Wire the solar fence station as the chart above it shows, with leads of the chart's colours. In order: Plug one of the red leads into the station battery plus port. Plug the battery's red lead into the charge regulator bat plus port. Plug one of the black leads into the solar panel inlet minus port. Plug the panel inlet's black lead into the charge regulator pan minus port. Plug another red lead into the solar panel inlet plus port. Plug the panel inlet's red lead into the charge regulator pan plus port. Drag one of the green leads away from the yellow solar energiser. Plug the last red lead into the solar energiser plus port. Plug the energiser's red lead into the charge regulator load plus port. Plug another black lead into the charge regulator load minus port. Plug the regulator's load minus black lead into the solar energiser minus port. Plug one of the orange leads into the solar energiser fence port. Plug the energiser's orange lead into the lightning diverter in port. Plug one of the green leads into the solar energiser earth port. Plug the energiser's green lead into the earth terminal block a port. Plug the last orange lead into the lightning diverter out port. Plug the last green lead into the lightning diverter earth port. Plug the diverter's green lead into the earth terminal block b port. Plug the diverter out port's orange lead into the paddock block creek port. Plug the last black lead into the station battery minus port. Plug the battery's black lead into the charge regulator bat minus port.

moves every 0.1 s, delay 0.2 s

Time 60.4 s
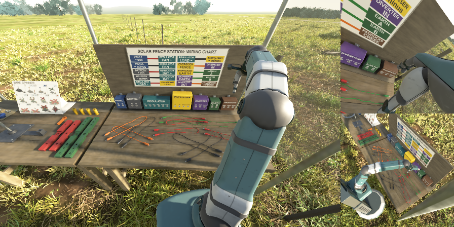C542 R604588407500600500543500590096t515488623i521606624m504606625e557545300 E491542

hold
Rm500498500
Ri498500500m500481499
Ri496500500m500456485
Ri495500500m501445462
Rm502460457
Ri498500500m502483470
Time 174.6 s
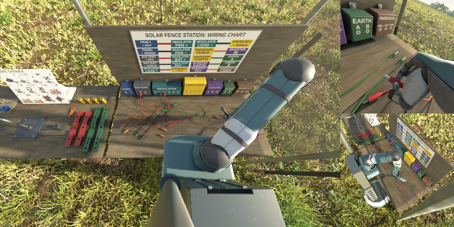C564 R615703342484593533595506530002t518535606i518557609m506546561e597568314 E500564

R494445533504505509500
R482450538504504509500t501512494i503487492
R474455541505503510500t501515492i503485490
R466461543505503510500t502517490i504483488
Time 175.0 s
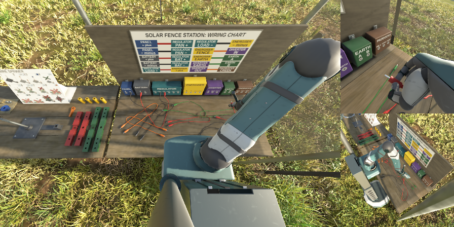C564 R616678354476589539596516522002t518535606i518557609m506546562e583547303 E500564

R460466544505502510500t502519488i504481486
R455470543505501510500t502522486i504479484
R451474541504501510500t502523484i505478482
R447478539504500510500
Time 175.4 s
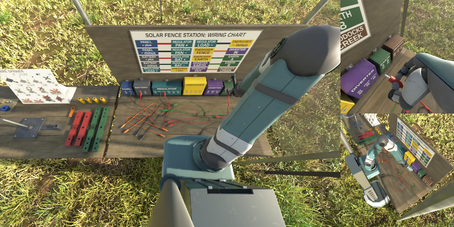C564 R602662372466582546594528520002t518535606i519557609m506546562e569539298 E500564

R444480538503500510500t503523485
R441483535503500510500
R439485533503499509500
R437487530502499509500
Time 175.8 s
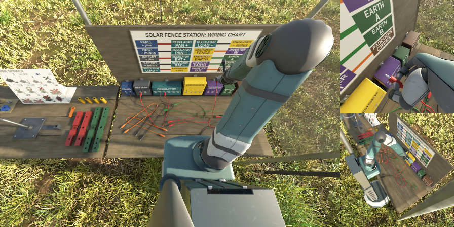C564 R580653388455574550589540521001t518535606i519557609m506546562e560537299 E500564

R436489527501499509500
R434492523501500509500
R433494521501500509500
R432495518500499509500
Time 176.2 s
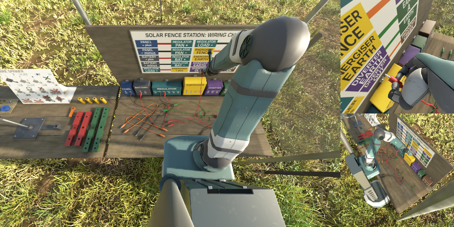C564 R555647400446567551583550522001t519535606i519557609m506546562e552537301 E500564

R431496515500499509500
R431498512500499509500
R430500509499499509500
R430502505499499508500
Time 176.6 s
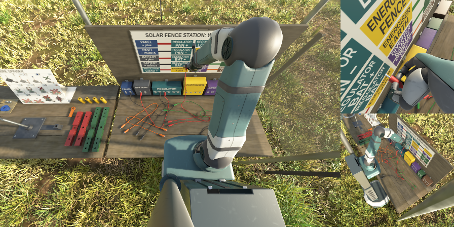C564 R528645407437559551576561523001t519535606i519557609m506546562e544539305 E500564

R430503503499499508500
R431505500498499508500
R431506497498499508500
R431508494498499507500
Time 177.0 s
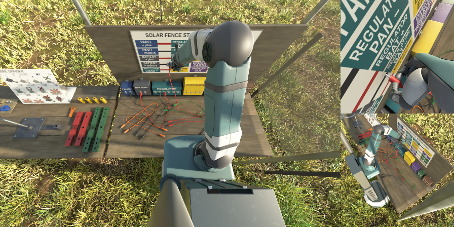C564 R499645410430552549568570522001t519535606i519557609m506546562e535542309 E500564

R431510492497499507500
R432512489497499507500
R434513487497500507500
R435515485497500507500
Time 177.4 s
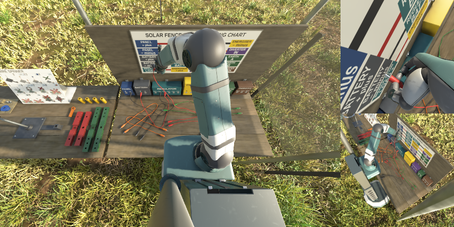C564 R471648408425547547560577520001t519535606i519557609m506546562e524547312 E500564

R436518483496500506500
R437521481496500506500
R439524479496500506500
R441528478496500506500
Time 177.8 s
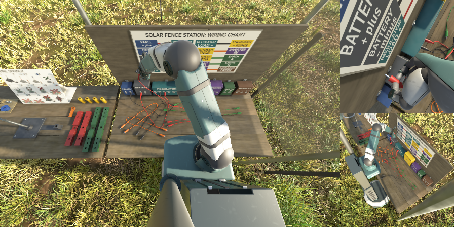C564 R444655402421542544553584516001t519535606i519557609m506546562e511555314 E500564

R444531478496500505500
R447536479496501505500
R451542480496501505500
R458549483496502505500
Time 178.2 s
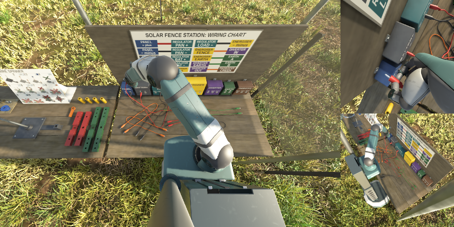C564 R423665395418538542547588511001t519535606i519557609m506546562e498566315 E500564

R466554488496503504500
R479560497497504504500
R491562505498504503500
R502554510499504502500
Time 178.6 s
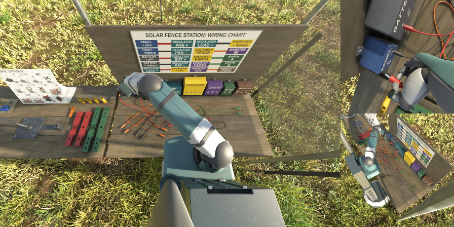C564 R403687388417535543541591503001t519535606i519557609m506546562e486585316 E500564

R509541512500503501500
R509522509500502500500t502524484i505477483
R505509504t502522486i505479485
Rt502524484i505477483
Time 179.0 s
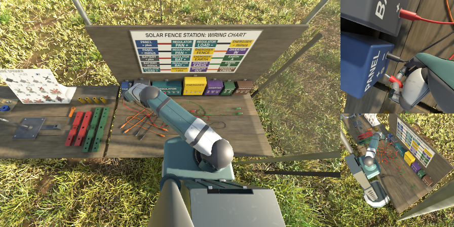C564 R404707392419534547539592500001t519535606i519557609m506546562e483605319 E500564

Ri506477482
hold
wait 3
R499501500502494496500
R498502501503489492500
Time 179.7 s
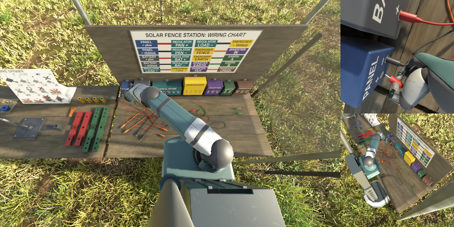C564 R404708393419535547539592499001t518535606i518557609m506546562e483607320 E500564

R498501504502491493500
R498500507
R499500506
R499499504
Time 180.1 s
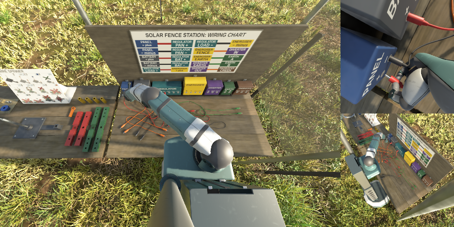C564 R404709393418540540546589506001t518535606i518557609m506546562e484608321 E500564

R499499503
R500499502
R501498502501500501500
R501498503
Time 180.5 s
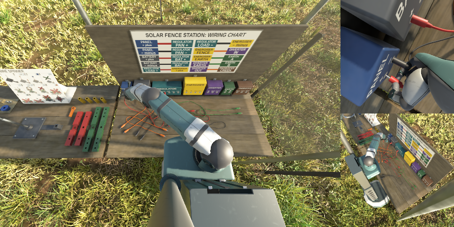C564 R404709395418541540547588506001t518535606i518557609m506546562e484610321 E500564

R501497503500500500500
R501497503
hold
R499498502
